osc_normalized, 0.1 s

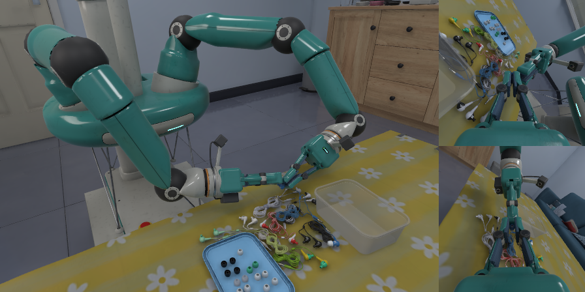R 546 176 85, 30 95 -12, 77 -17 62, 11. L 563 209 76, 9 -93 -36, -64 -33 69, 3. Camera 955 -176 453, -78 41 -46, 49 87 -5

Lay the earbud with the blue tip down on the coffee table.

[0.000, 0.000, 0.000, 0.000, 0.000, 0.000, 0.83, 0.000, 0.000, 0.000, 0.000, 0.000, 0.000, 1.00]
